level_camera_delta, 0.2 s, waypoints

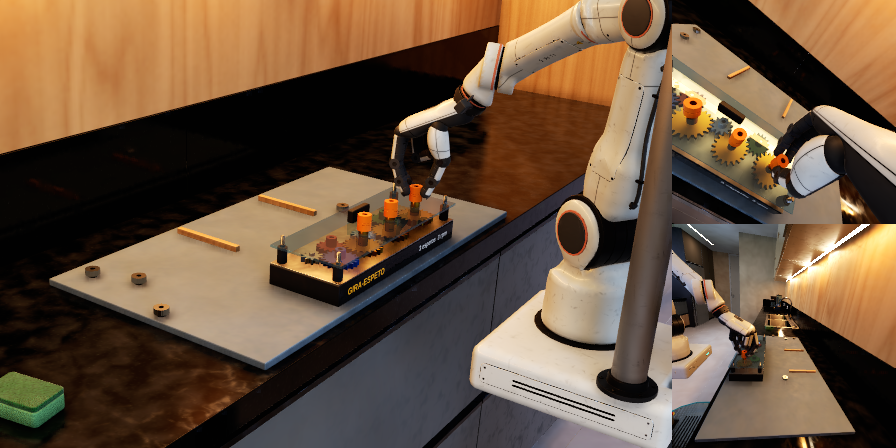R 192 607 1810, -1 100 0, -84 -1 55, 15, tips 22 48 175, 34 85 178, 9 84 177, -15 60 80, -31 60 73. Base. Camera 736, 2 36 93, 100 -5 0

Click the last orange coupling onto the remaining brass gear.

R501503500500500500485t501520494i498489496m499490496r500500500l501500500 B500500500
